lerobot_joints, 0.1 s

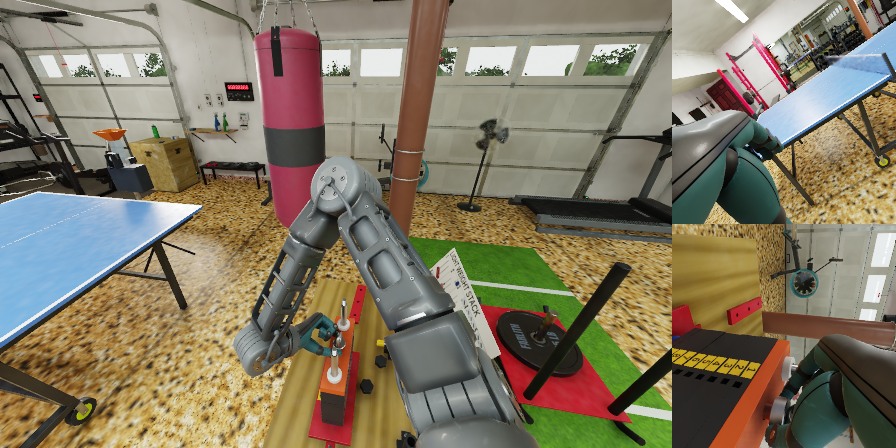R joints -36 129 -5 126 -83 98 -66, 197 -482 224, -82 0 -57, 0 -100 0, 13, tips 16 29 124, 16 69 125, 7 45 63, -10 43 56. L joints -10 76 18 137 44 -61 48, 499 341 367, 39 -1 -92, -92 0 -39, 96, tips 15 12 123, 21 -106 124, 4 -106 125, -13 -107 122. Torso joints 373. Base. Head -85 30. Camera 168 -90 803, 7 -86 -50, -100 -9 0
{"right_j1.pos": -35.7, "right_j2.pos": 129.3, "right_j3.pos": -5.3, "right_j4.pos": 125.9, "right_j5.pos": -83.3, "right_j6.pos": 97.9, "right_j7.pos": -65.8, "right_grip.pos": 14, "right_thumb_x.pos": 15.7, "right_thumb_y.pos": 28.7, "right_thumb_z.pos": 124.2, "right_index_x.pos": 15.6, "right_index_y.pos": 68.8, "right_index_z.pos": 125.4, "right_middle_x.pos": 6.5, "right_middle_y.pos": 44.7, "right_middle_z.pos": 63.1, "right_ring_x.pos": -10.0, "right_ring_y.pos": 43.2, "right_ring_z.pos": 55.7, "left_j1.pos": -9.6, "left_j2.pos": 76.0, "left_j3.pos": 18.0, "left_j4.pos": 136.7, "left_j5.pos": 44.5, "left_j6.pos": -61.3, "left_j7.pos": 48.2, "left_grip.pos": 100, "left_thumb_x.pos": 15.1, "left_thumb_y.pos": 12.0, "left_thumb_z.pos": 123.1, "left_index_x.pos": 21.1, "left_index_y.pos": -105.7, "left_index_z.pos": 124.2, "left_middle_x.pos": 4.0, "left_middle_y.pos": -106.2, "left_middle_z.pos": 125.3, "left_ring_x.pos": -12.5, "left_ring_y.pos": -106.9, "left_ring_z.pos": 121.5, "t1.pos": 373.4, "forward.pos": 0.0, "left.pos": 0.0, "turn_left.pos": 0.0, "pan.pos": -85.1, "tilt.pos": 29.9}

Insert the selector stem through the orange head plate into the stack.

{"right_j1.pos": -36.2, "right_j2.pos": 129.2, "right_j3.pos": -4.9, "right_j4.pos": 125.7, "right_j5.pos": -83.4, "right_j6.pos": 97.8, "right_j7.pos": -65.6, "right_grip.pos": 0, "right_thumb_x.pos": 15.6, "right_thumb_y.pos": 47.6, "right_thumb_z.pos": 118.3, "right_index_x.pos": 17.8, "right_index_y.pos": 49.5, "right_index_z.pos": 119.8, "right_middle_x.pos": 6.5, "right_middle_y.pos": 44.7, "right_middle_z.pos": 63.0, "right_ring_x.pos": -10.0, "right_ring_y.pos": 43.3, "right_ring_z.pos": 55.7, "left_j1.pos": -9.5, "left_j2.pos": 76.0, "left_j3.pos": 17.9, "left_j4.pos": 136.7, "left_j5.pos": 44.4, "left_j6.pos": -61.3, "left_j7.pos": 48.2, "left_grip.pos": 100, "left_thumb_x.pos": 15.0, "left_thumb_y.pos": 12.0, "left_thumb_z.pos": 123.1, "left_index_x.pos": 21.1, "left_index_y.pos": -105.7, "left_index_z.pos": 124.2, "left_middle_x.pos": 4.0, "left_middle_y.pos": -106.2, "left_middle_z.pos": 125.3, "left_ring_x.pos": -12.6, "left_ring_y.pos": -106.9, "left_ring_z.pos": 121.5, "t1.pos": 373.6, "forward.pos": 0.0, "left.pos": 0.0, "turn_left.pos": 0.0, "pan.pos": -84.9, "tilt.pos": 30.0}
